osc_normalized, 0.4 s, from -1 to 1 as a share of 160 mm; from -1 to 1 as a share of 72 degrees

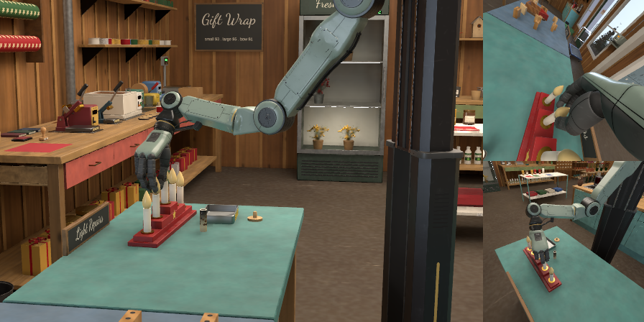R 611 -246 157, 0 0 -100, 66 75 0, 19, tips 19 37 148, 31 74 150, 8 74 149, -14 48 78. Camera 703 1741 567, -17 -97 -17, -98 17 0

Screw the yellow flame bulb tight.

[-0.001, 0.004, 0.004, -0.003, -0.002, -0.464, 0.96, 0.005, 0.018, -0.007, 0.001, -0.009, 0.000, 0.000, -0.010, -0.003, 0.000, 0.000, -0.020]
